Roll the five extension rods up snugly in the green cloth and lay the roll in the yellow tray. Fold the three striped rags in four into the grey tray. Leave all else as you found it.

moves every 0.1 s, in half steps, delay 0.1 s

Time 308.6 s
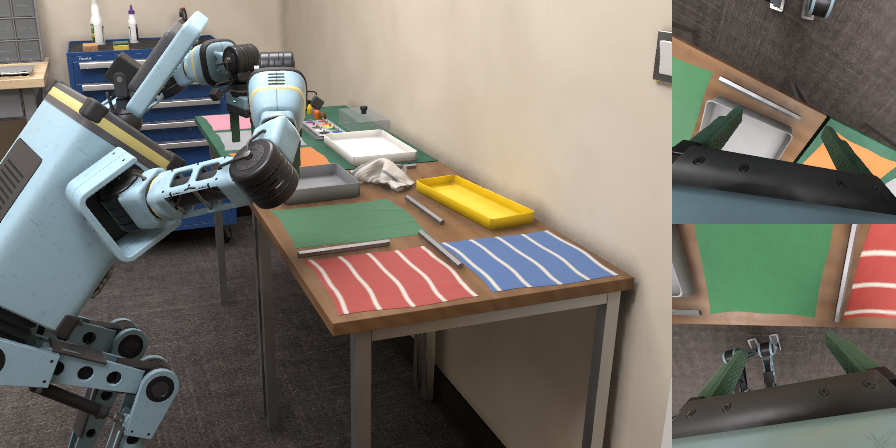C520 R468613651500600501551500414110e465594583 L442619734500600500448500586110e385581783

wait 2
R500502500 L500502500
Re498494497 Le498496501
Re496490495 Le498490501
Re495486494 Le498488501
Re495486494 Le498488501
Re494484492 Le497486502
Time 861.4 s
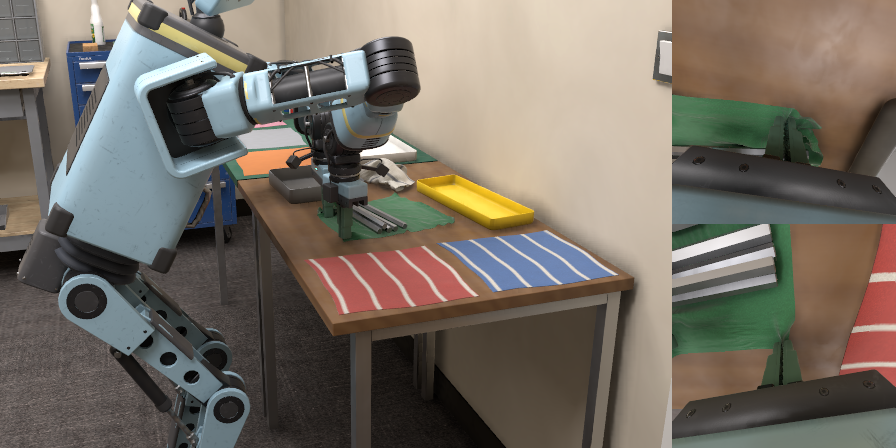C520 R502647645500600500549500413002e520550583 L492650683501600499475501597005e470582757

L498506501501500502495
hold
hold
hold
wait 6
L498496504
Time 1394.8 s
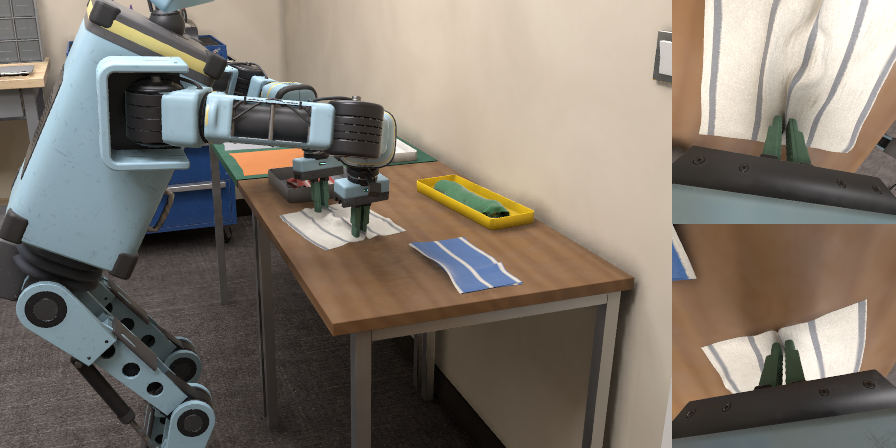C520 R510648650495599511411501454006e505572571 L489650692505599489412500453008e440583758

R502508499500500500495 L500508503500500500495
hold
hold
R499508498
hold
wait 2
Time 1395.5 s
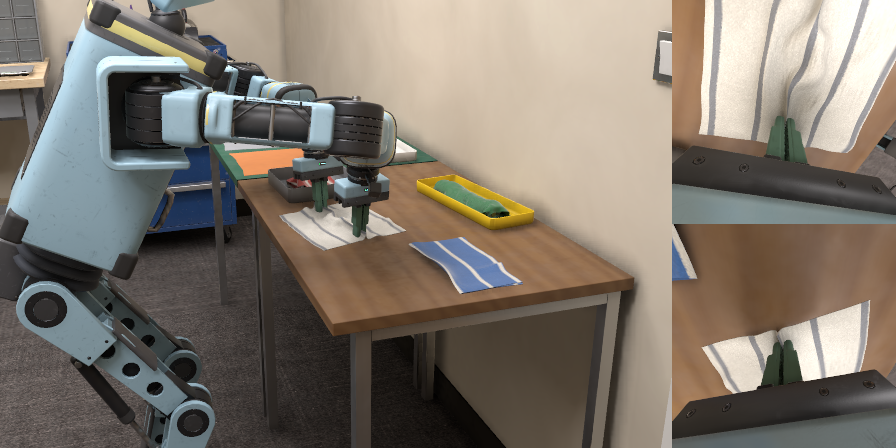C520 R510648650495599511411501454002e505572571 L489650692506599489412500453002e440583758

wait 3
R498498497498502501500 L500498503500502500500
R498488497498502504500 L501488504500504500500
R500476497500502503500 L502476503500504500500
R502470499500502500500 L503468500500504500500
R503464500500502500500 L506464501
R504460502500502500500 L507460502500502500500
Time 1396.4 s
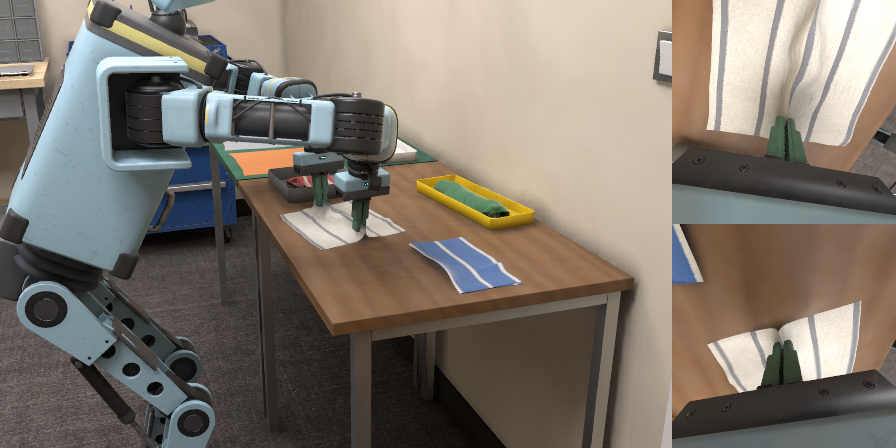C520 R510643649494599511411499455002e505569569 L489644692505599489410500456002e440580759

R507456502500504500500 L508456504498504501500
R508454501500504500500 L512452503498504501500
R513448500501504502500 L519450505500504500500
R517448502503504500500 L525448506499506498500
R522452503501506502500 L530450509497506500500
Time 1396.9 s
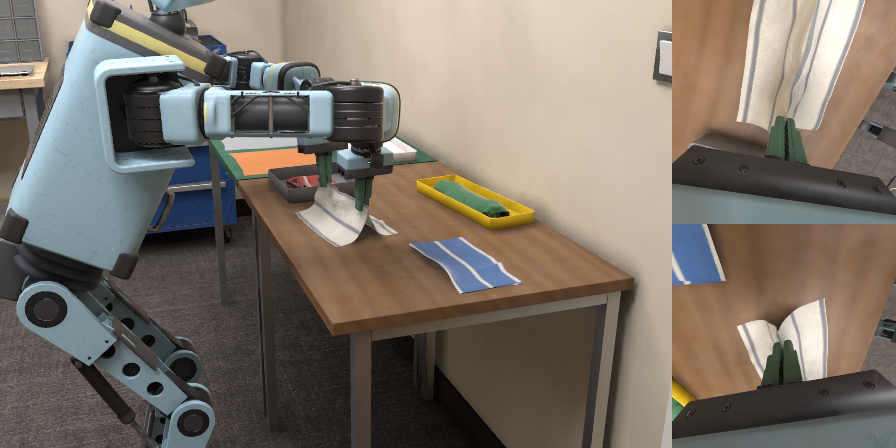C520 R513630650494599511409499458002e505563568 L493632693505599488409500459002e441574759

R527454505501506502500 L533454510497506500500
R531458507500506500500 L540458512500506500500
R536460507500508497500 L545462513502506499500
R540466509500508497500e499476511 L551464513500508497500
R543472509500508497500 L554470514500508497500
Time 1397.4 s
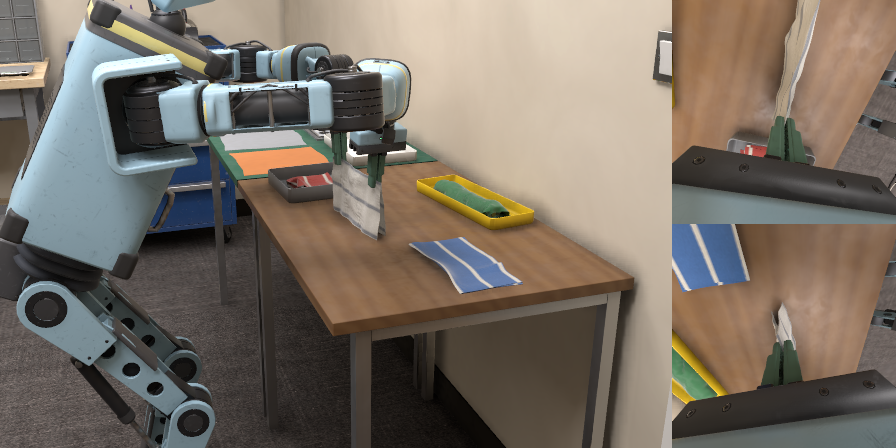C520 R521619651495599513407500464002e505558570 L503620696505599487407500464002e445569756

R543482509500506497500 L552482515502506499500
R543492509502506499500 L550492515502506499500
R541498511502506499500 L548498513500504497500
R537502509500504497500 L545500513502504496500
R535502508500504497500 L539502510
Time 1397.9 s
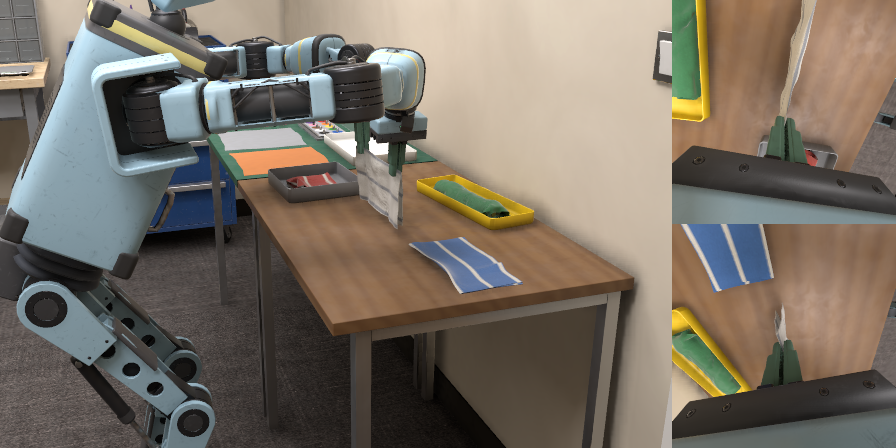C520 R532615654497599514405501469002e505557576 L517616700506599487405501469002e450567750

R531504507 L535504508500502497500
R527504505500502497500 L529504508
R519504505 L522504506
R512502503 L511502501502502499500
L503502500
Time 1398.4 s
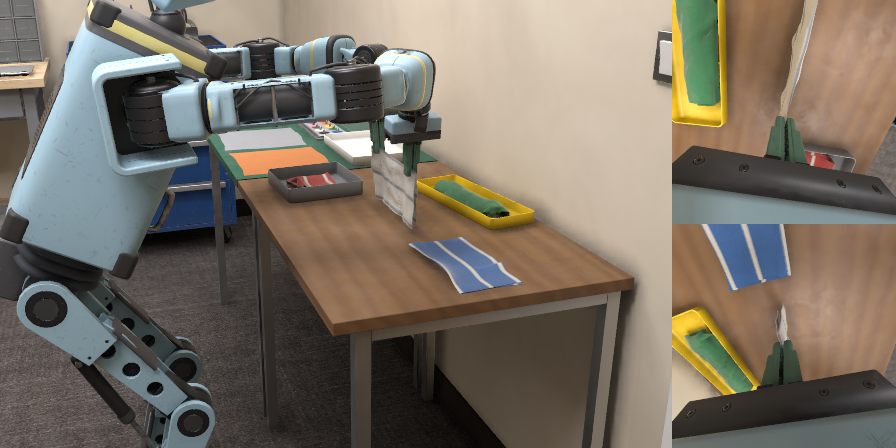C520 R539616656499599514404503470002e505559579 L525617702507599487404503471002e453567746

hold
hold
hold
hold
hold
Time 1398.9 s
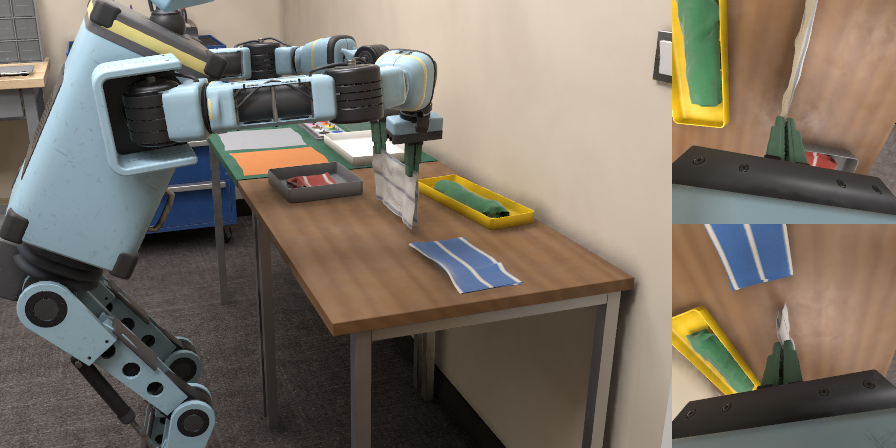C520 R539616656499599514404503471002e505559579 L525617702507599488404503471002e453567746

hold
hold
hold
hold
hold
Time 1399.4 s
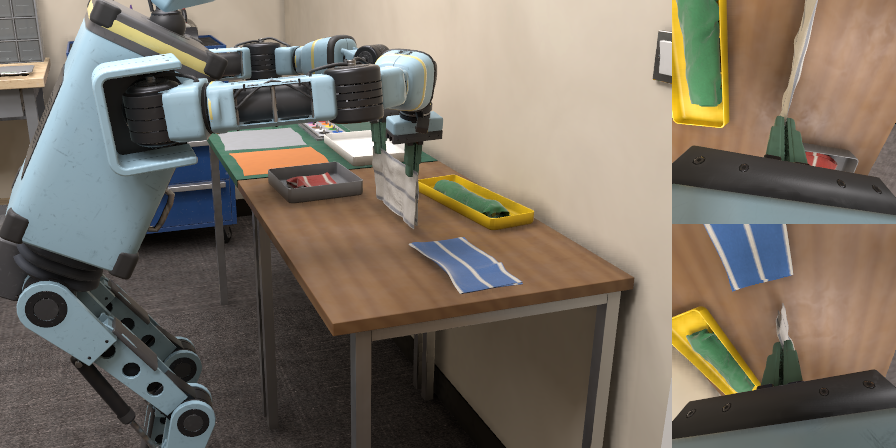C520 R539616656499599514404503471002e505559579 L525617702507599488404503471002e453567746

hold
hold
hold
hold
hold
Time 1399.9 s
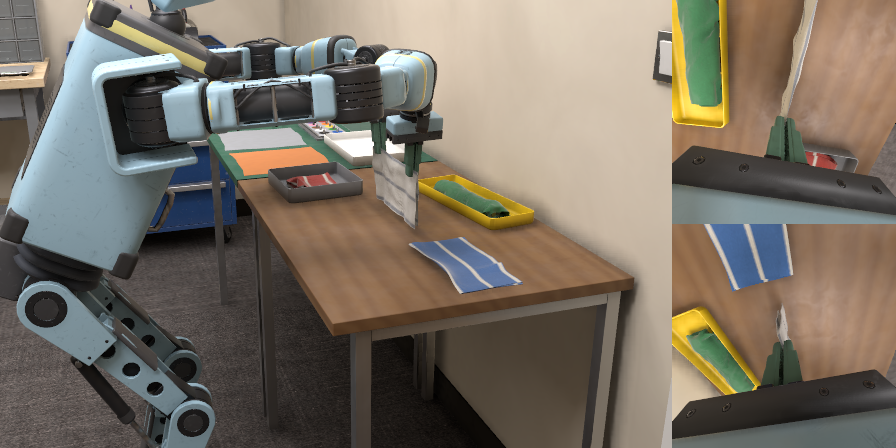C520 R539616656499599514404503471002e505559579 L525617702507599488404503471002e453567746

hold
hold
hold
hold
hold
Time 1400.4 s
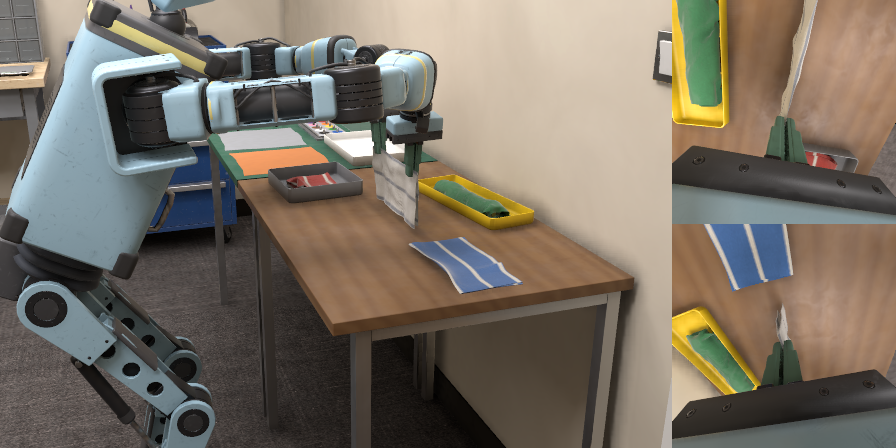C520 R539616656499599514404503471002e505559579 L525617702507599488404503471002e453567746

R496504501502502499500 L496504498499500498500
R492508499503502495500 L493508498499500496500e490498513
R489516496502502493500 L489516499501500494500
R486520495502500493500 L486520498502500493500
R483526495502500493500 L483526495503500490500
R482524494504500492500 L482524496503500490500
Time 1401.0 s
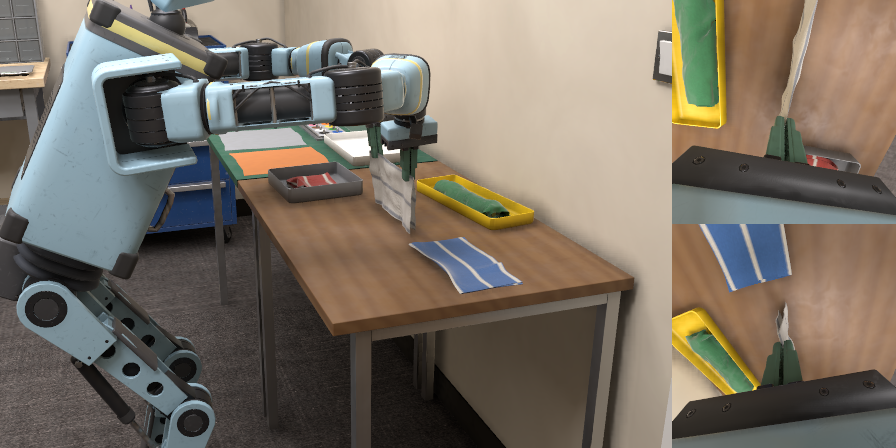C520 R536620655504599516405508471002e505560575 L522621702512599489405508471002e450569750

R479524493503500490500 L479524493503500490500
R477524493503500490500 L477524493503500490500
R471524492504500489500 L473524491503500490500
R470524491504500489500 L471524492503500490500
R469524489504500489500 L468524492503500488500
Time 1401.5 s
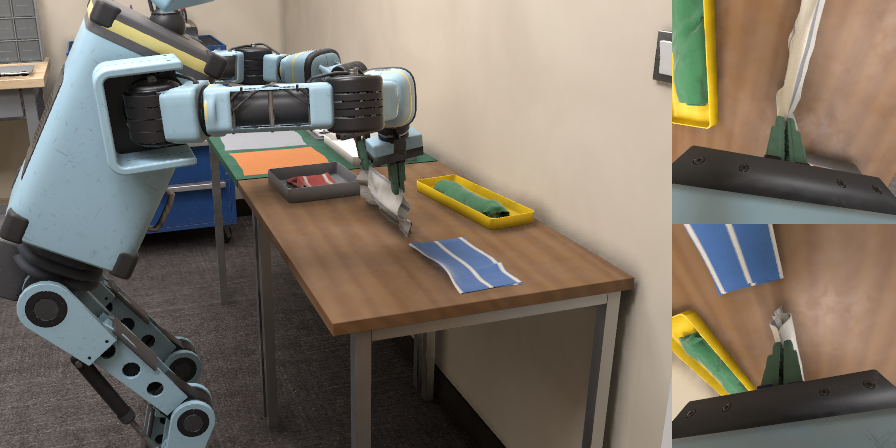C520 R530626653513597519406518472002e505561568 L516628700521597491406518472002e445572755

R467524490503500488500 L467524490503500488500
R467524490505500486500e498498484 L467524490503500488500
R467524490505500486500e498500484 L467524490505500486500
R467524490505500486500 L468526492505500486500
R467524490503500485500 L468526492505500486500
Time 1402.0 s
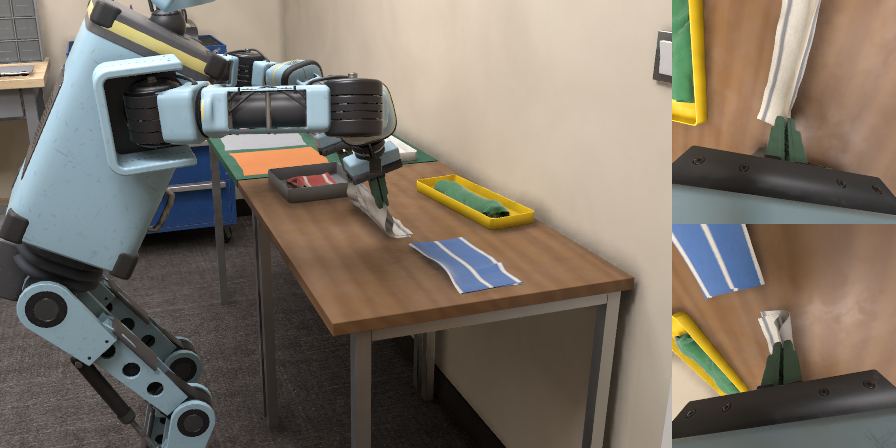C520 R521633650525594523409530473002e504563563 L507634697533594495409530472002e440576760

R469526489503500485500 L468526492506500485500
R470524491503500485500 L467524490505500483500
R467524490503500485500 L469524489505500483500
R467522490505500483500 L470524491503500485500e488518504
R470522491505500483500 L471522492503500485500e490516503
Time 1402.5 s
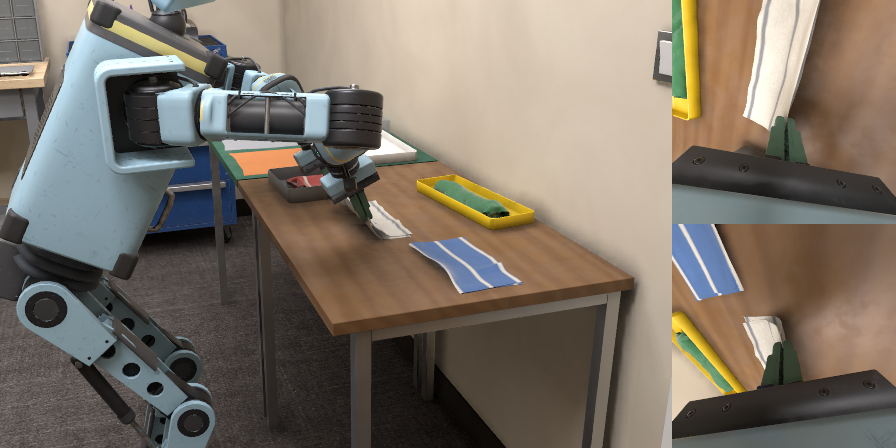C520 R513639648538589526414544474002e504568561 L498641695546589499414544474002e436581762

R471522492505500483500 L471520492505500483500
R472518494506500485500 L471518492506500485500
R474514493505500486500 L474516493505500486500
R475514491505500486500 L474514493505500486500
R477510493503500488500e499518508 L477510493503500488500
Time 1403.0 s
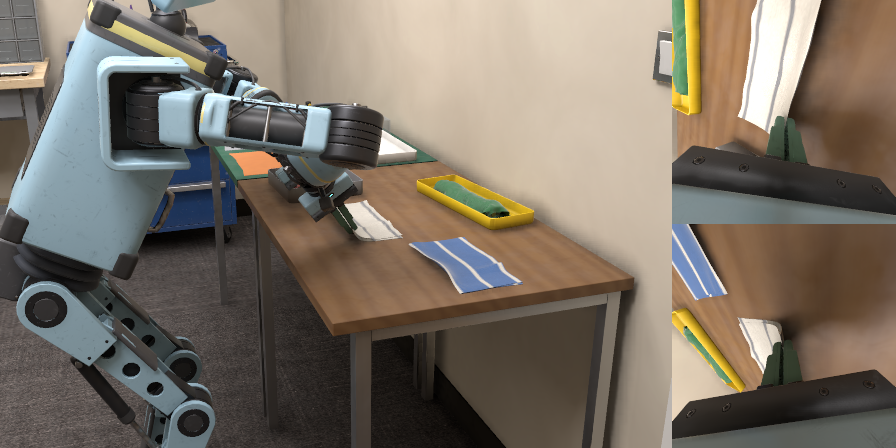C520 R505644645550581530421557477002e503575561 L491646692558582502421556476002e433588762

R478508494503500490500e499514508 L478508494503500490500
R482506496501500492500e501512504 L482506496504500492500
R489504496501500494500e500510503 L489504496
hold
R500500500
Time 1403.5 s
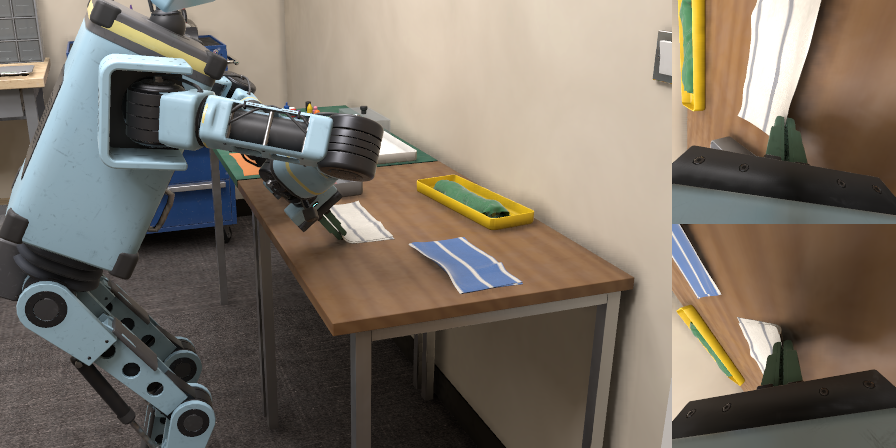C520 R501646644556577531426563478002e503578562 L486647691564577504425563478002e432591762

hold
hold
hold
R503496500500500500512 L503498500499500498512
R506494501 L504494502
R506492501 L505492503
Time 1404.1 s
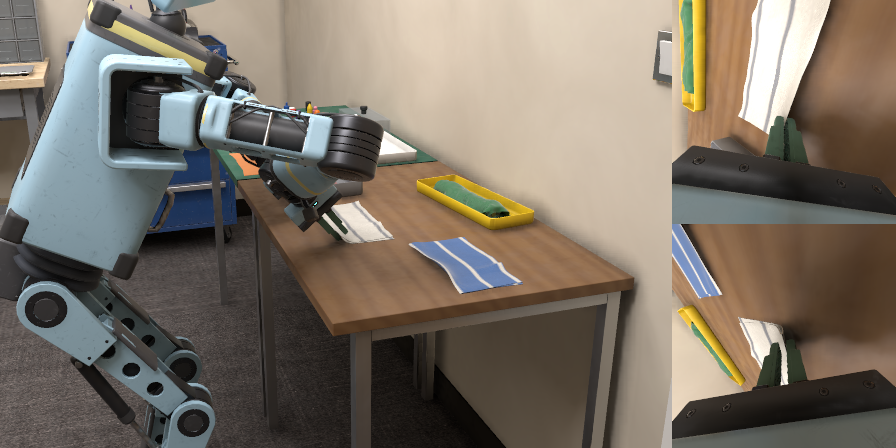C520 R501645644556577531426563478014e503577562 L487647691564577504426563478014e432590762

R503492500 L504492502
R496494498 L497494500
R491498495 L489496499
R487498493 L484498500
R485498491 L482496499
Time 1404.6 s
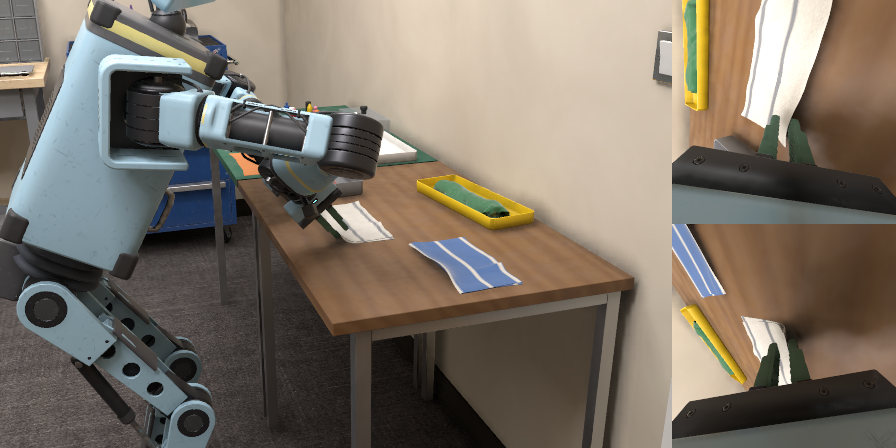C520 R500644643556577531426563478014e503577561 L485645691564577504426563478014e431590763

R483492491 L482492499
R483486491500500503500 L480486498500500503500
R482482496496500511500 L482484494497498512500
R481482502493500521504 L486482488494498522504
R488476504491500527500e504458499 L491474489493500526500
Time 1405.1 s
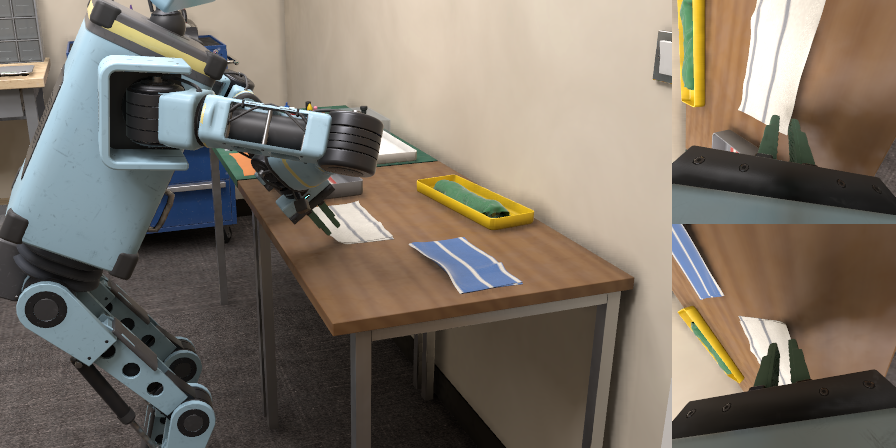C520 R495640642549582529421556476018e503574560 L480642690557582503421556476017e432588763

R496470501491500530500 L496468495492500529503
R501470502493500526500 L501470502493500526500e510460503
R503478500495500519500 L503480500493500521500e507468502
R503488500497500512500 L503488500496500511500
R501496502499500506503
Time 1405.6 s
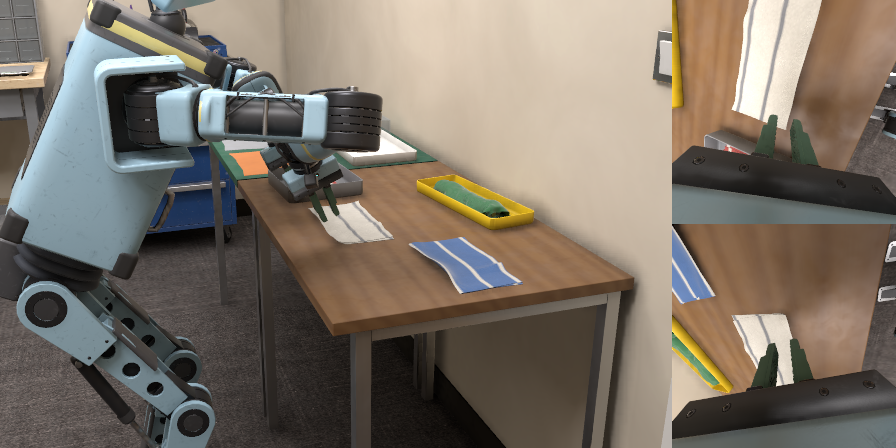C520 R495634642531592524411537473018e503566558 L480635689540592497412538473020e434580764

hold
hold
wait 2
R500500500499496498500 L503500500500496503500
R500498500497494500500 L507498502498494504503
R498498501496490501500 L510496503497490505500
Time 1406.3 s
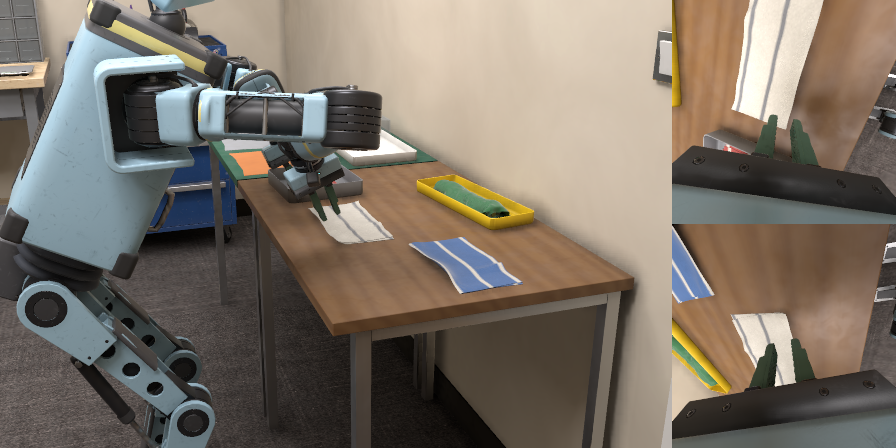C520 R495634642531592524412537471021e503565559 L481635689539592498412536471023e434580763

R498498501494486499503 L511494504496486508500
R498498501493482501500 L514494505496482508500
R498496501491482502500 L515494503496482508503
R498498504491482502500 L515496503496480511500
R498498504493480501503 L517496502496480511500
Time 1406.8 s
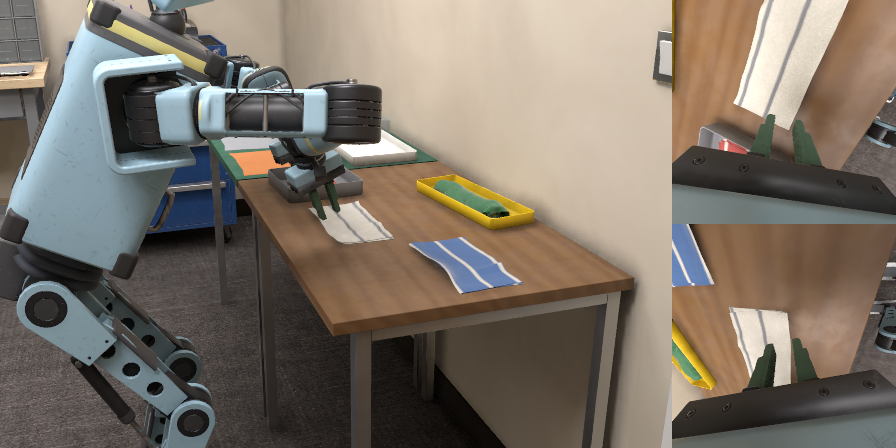C520 R495633643527594522417534455024e504563560 L485634690531595500415528456026e437579762

R500498503493480501500 L517496502495480509500
R500498503493482501500 L515494503495482509504
R498498504491482502500e501486514 L515496503495482509500
R498498504491482502504 L517498502495480509500
R498498504492480499500 L516498500496480511500
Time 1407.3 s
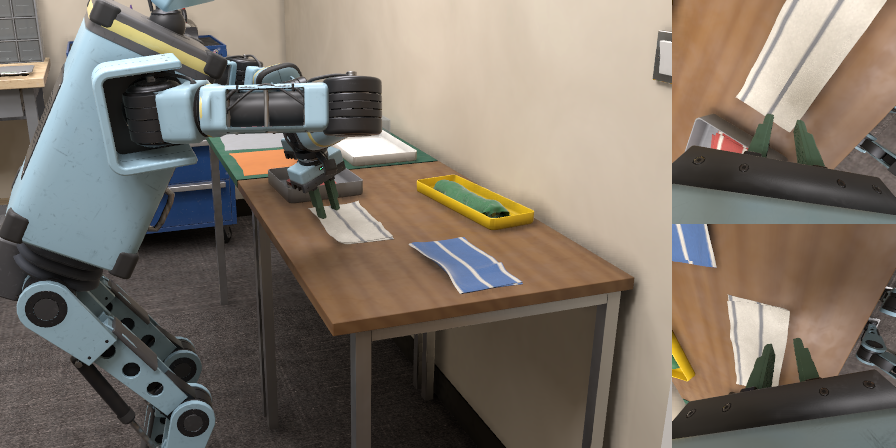C520 R494633644522596519426529439031e504560562 L489633691523597500422518440030e440579759

R498500504492480499500 L513498500496482511504
R498500504493482501500 L513496500495482509500
R498500504491482502503 L516498500495480509500
R498500504491482502500 L516498500495480509500
R499500506493480501500 L514500499495480509504
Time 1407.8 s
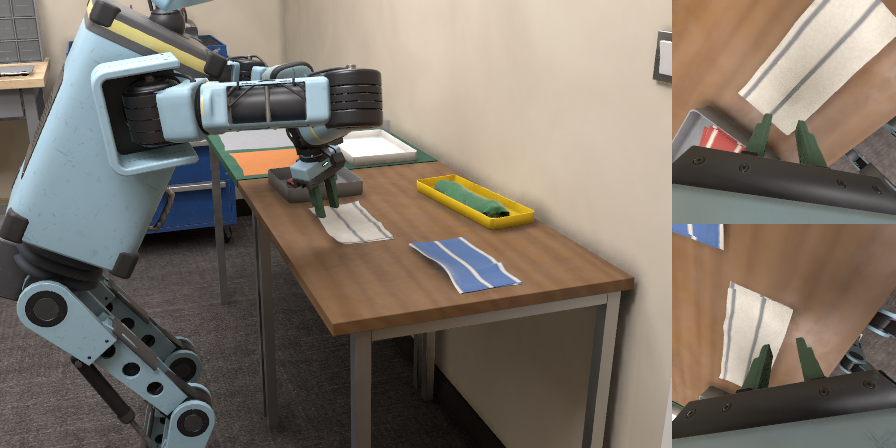C520 R494633645519597515438524425034e504558566 L493632691513599498433508426034e443579756

R499500506493480501500 L516500500496480508500
R499500506493482501504 L516500500498480507500
R499500506493480501500e501490514 L517500499498480507500
R499500506494480499500 L518500496498480507503
R501500507496480498500 L519500498499478506500
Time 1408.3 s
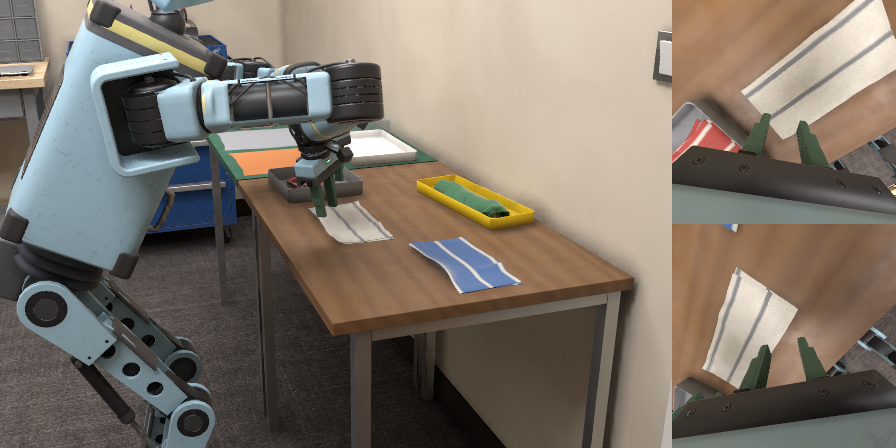C520 R493633647516598512453519414038e504556569 L497632691507600497448501415041e446580753

R501500507496480498503 L519502498499478506500
R501502507494480499500 L518504496499478506500
R501502507494480499500 L518502496499480506503
R501502507494480499500 L519502495499480506500
R500502510496480498504 L518502494499478506500
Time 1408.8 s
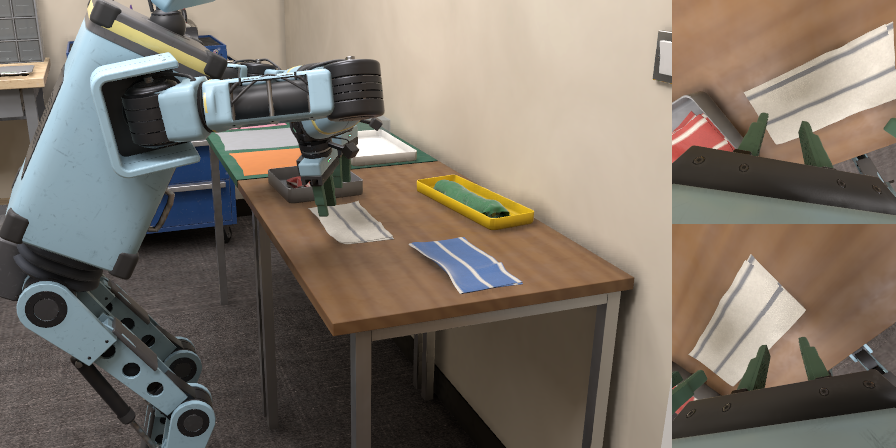C520 R493633649515598511471515406041e505556572 L502633690502600498466498406044e449580749

R500504510496480498500 L518504491499478506500e515498480
R501504512494480499500 L519504492498478507504e514496482
R501504512494480499500 L518504491498480507500
R501504512496480498503 L515504490499480506500
R501504512496482498500 L514506489499478506500
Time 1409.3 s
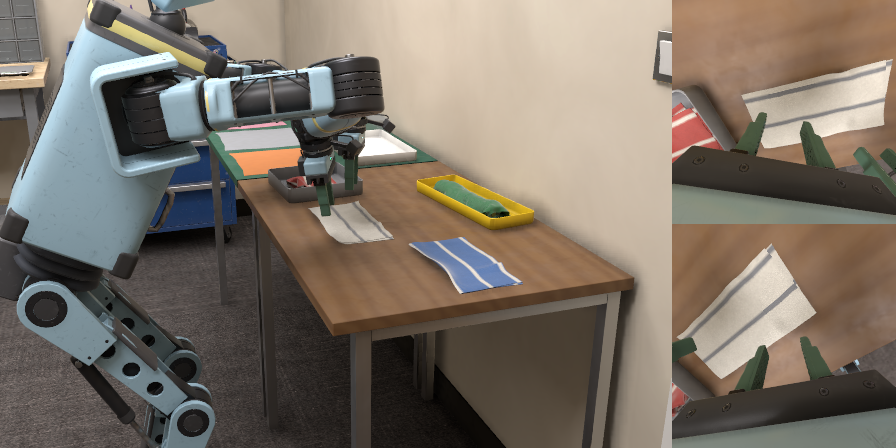C520 R494634652515599509489511401048e505556576 L507634688496600496486496401048e453580743

R501504514494480499500 L516506488499478506503
R501504517494480499500 L514506486499478506500
R502504516496480498504 L512506486499480506500
R501506517496480498500e499494524 L510506484499480506500
R502508519494480499500 L510508480501478504503
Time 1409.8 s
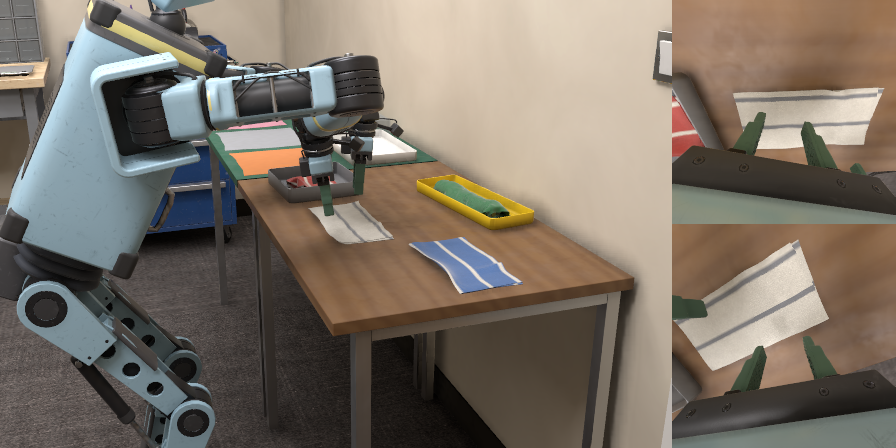C520 R494635656515599507508506400052e505555582 L511636684491599494506495400051e457582738

R503510526494480499500 L511516476502478506500
R503516533496480501503 L513522472504480505500
R502522539496482501500 L511526469504482505500
R502522539497484500500 L509526470504484505500
R502518532497488500500 L507522477504486505500
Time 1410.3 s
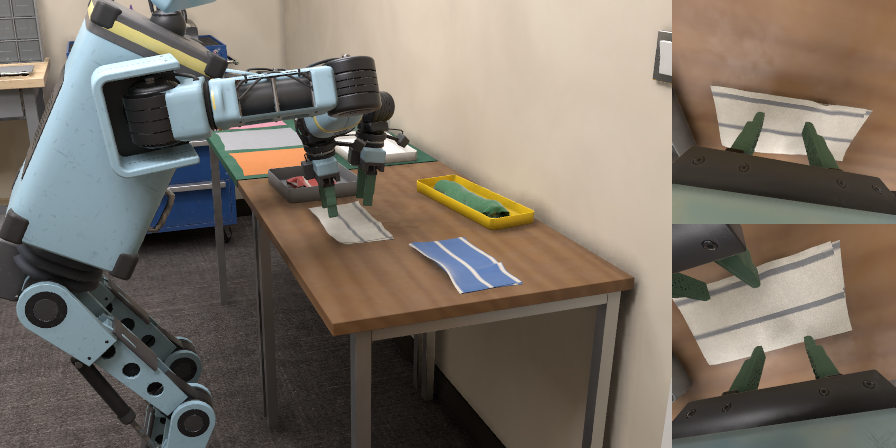C520 R495640665513599505525501403055e504558592 L514641677487599495524499403054e461584728

R502514522497492500500 L505516483502490503503
R500508510500494500500 L503508490
R500502503
hold
hold
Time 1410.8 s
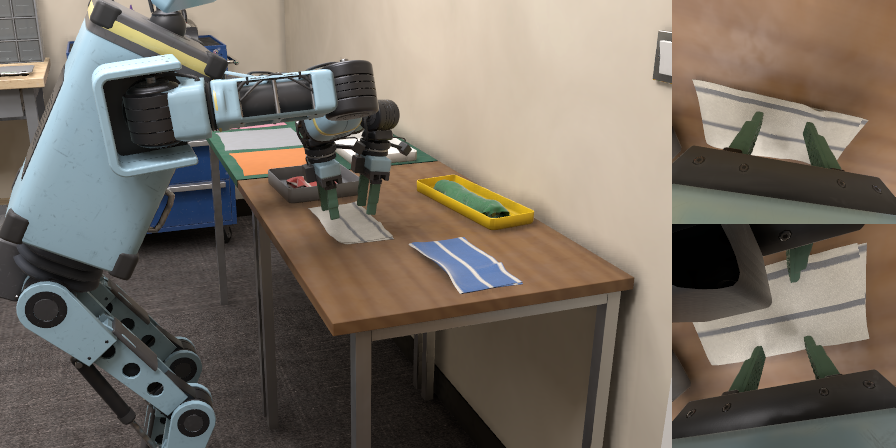C520 R495642668513599505529501404055e503560595 L514643674486599496528500404057e462585725

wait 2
R501510502 L500510500
R501522504 L502520499
R501528504497502500500 L502526499500498500500
R502524503 L502522499
R501514502 L499514498
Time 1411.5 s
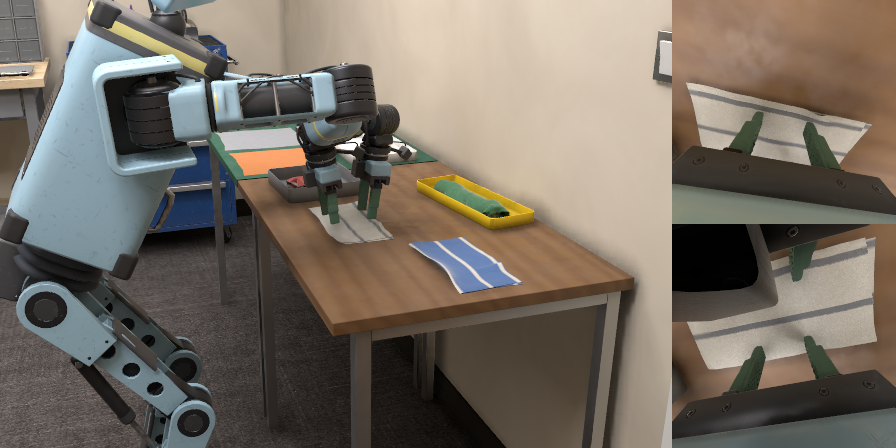C520 R495646668513599504529500404055e503563597 L515647674486599496529500404057e461587724

hold
L500500500
hold
R500500500
R500502500 L500502500
R500506500 L500506500
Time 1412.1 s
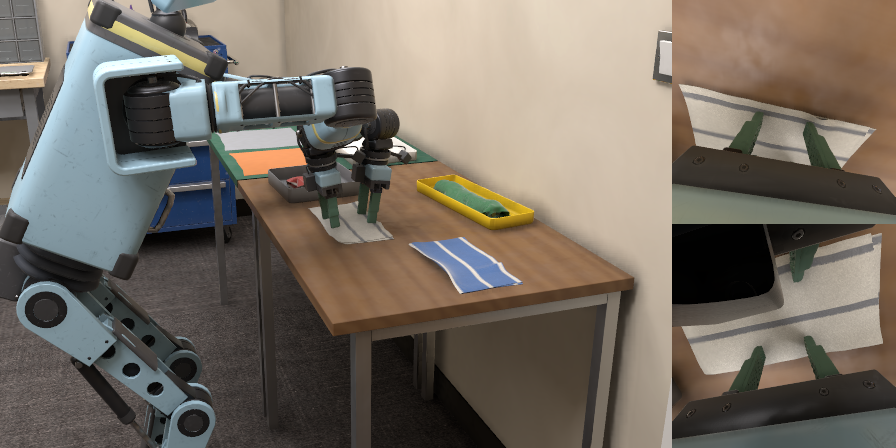C520 R495647668513599504528500404055e503564597 L515648674486599496529500404057e461588724

R500508500 L500508500
R500508500 L500508500500500497497
R500508500 L500508500502500499509
L500508500500500500500
R500510500
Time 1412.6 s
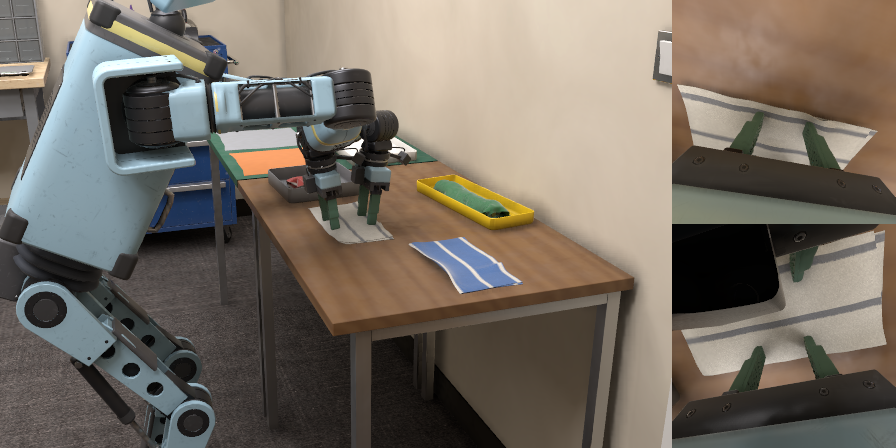C520 R495648668514599504528500404055e503564597 L515649674487599496529500404056e461588724

hold
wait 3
R500508500500500500492 L500508500498500501492
hold
hold
hold
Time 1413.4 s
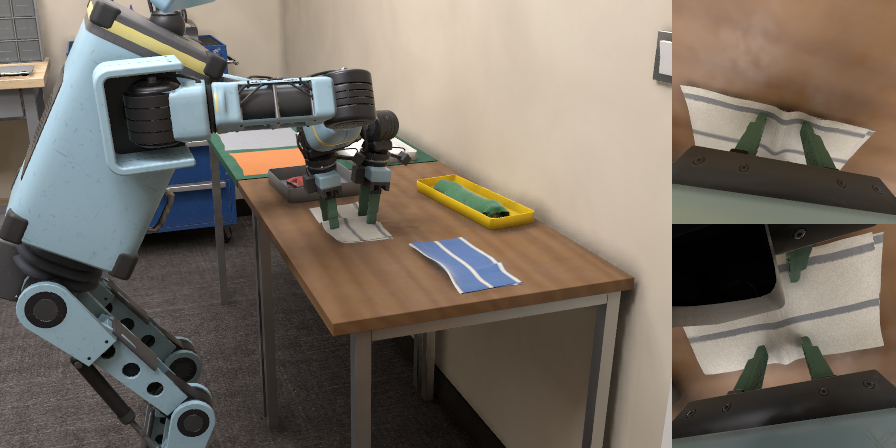C520 R495648669514599504528500404047e503564597 L515649674487599496529500404048e461588724

R500506497498500501494 L500506500500500500493
hold
hold
R500508500 L498508501
R502508499500500500492 L498508501500500500492
hold
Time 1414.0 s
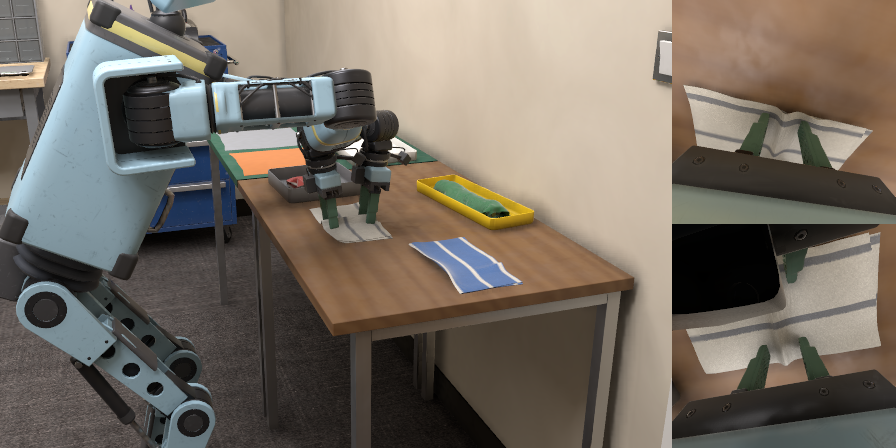C520 R495648669513599504528500404035e503564597 L514649674488599496529500404035e461588724

hold
hold
R500508497500500500493 L501508502500500503493
hold
hold
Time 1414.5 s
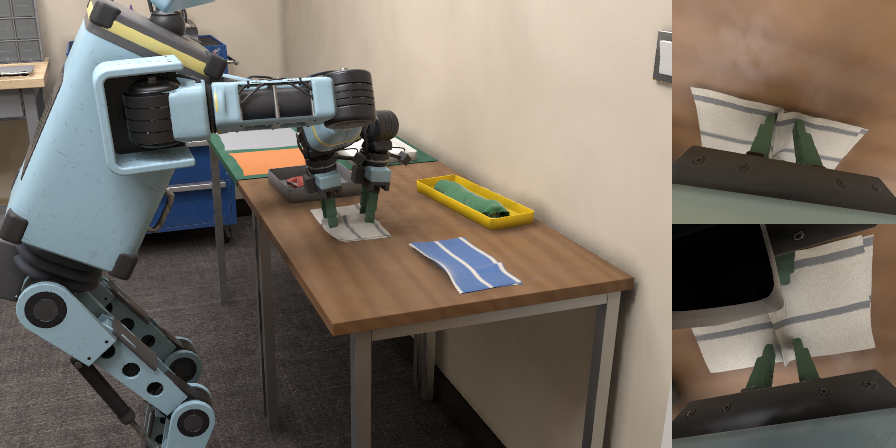C520 R495648668513599504528500404027e503564597 L515649674487599496529500404027e461588724

hold
R500508500498500501493 L498508501500500500493
hold
hold
hold
R502508499500500500492 L501508502500500500492
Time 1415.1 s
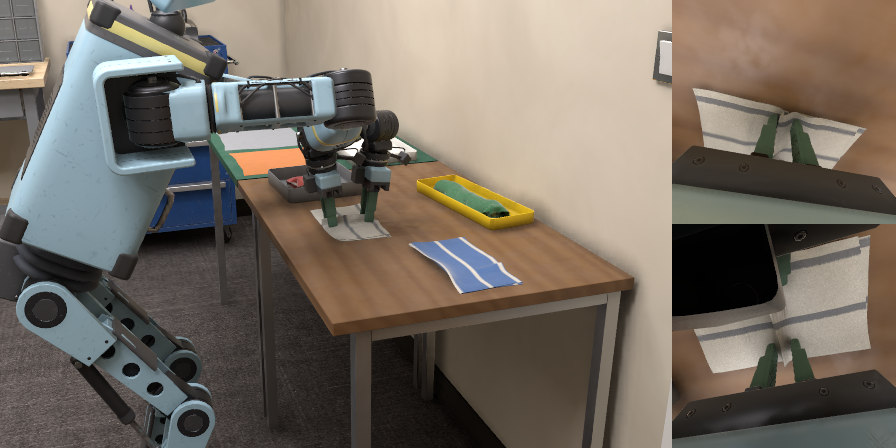C520 R495648668513599504528500404020e503564597 L515649674487599496529500404020e461588724

hold
L500508503
hold
R499508498500500500495 L500508503501500502495
hold
